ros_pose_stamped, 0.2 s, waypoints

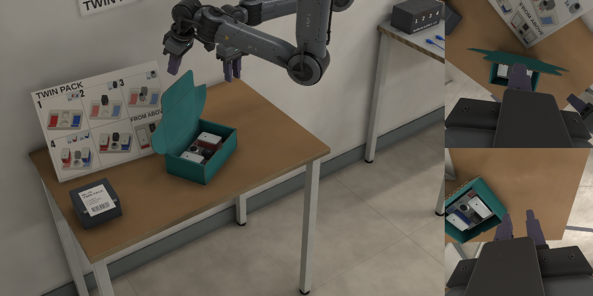R 360 35 220, 0 2 -100, -42 -91 -2, 26. L 456 248 341, 33 0 -94, -1 -100 0, 0. Base. Camera -352 1519 1203, 36 -70 -62, -90 -43 -5
right_pose: {position: {x: 0.3603, y: 0.0353, z: 0.2201}, orientation: {x: -0.977, y: 0.212, z: 0.001, w: 0.008}}
right_gripper: {position: 0.0259}
left_pose: {position: {x: 0.4561, y: 0.2479, z: 0.3410}, orientation: {x: 0.986, y: -0.004, z: 0.167, w: 0.001}}
left_gripper: {position: 0.0000}
base: {forward: 0.0000, left: 0.0000, turn_left: 0.000}

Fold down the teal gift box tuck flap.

right_pose: {position: {x: 0.3613, y: 0.0347, z: 0.2204}, orientation: {x: -0.977, y: 0.213, z: 0.000, w: 0.007}}
left_pose: {position: {x: 0.4568, y: 0.2474, z: 0.3414}, orientation: {x: 0.986, y: -0.004, z: 0.168, w: 0.002}}
left_gripper: {position: 0.0002}
base: {forward: -0.0062, left: 0.0065, turn_left: -0.048}
